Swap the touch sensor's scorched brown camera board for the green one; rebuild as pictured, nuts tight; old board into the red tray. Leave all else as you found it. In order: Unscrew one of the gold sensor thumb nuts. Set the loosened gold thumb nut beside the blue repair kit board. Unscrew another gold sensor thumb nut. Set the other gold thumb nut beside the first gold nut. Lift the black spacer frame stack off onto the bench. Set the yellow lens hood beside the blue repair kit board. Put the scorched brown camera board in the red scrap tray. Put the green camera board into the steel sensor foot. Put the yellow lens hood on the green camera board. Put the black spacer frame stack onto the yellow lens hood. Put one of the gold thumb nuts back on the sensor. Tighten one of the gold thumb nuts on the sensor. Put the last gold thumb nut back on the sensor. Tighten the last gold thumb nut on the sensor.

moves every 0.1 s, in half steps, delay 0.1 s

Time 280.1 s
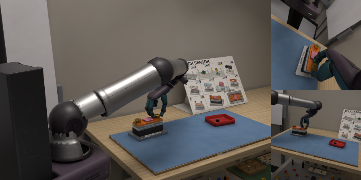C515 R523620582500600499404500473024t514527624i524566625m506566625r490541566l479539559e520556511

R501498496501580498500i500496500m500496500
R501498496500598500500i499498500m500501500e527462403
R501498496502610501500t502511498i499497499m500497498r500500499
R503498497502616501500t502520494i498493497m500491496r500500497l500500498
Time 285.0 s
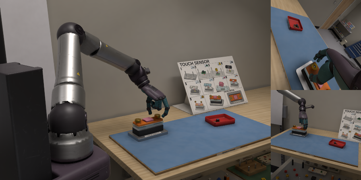C515 R523618582501600501590500455050t515514624i524580625m506580625r490540565l479538558e441527534

R475434453500472500500l500501501
R463430432500462500500
R456430419500454500500
R451438415499452502500
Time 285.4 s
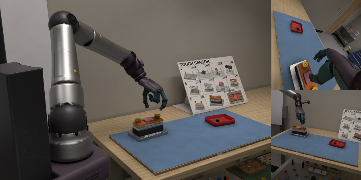C515 R517605572501600501597500475050t515514624i524580625m506580625r490540566l479539559e436512517

R455450423499456502500
R462462434499462502500
R473478451499472502500
R481492466500480500500
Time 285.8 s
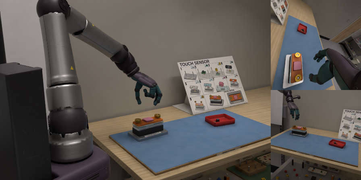C515 R510598562500600500600500497050t515514624i524580625m506580625r490540566l479539559e436503500

R488500480
hold
R500498494500498500500
hold
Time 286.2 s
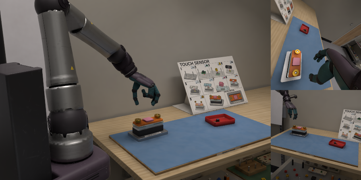C515 R508598558500600500600500503050t515514624i524580625m506580625r490540566l479539559e437500492

hold
hold
hold
hold
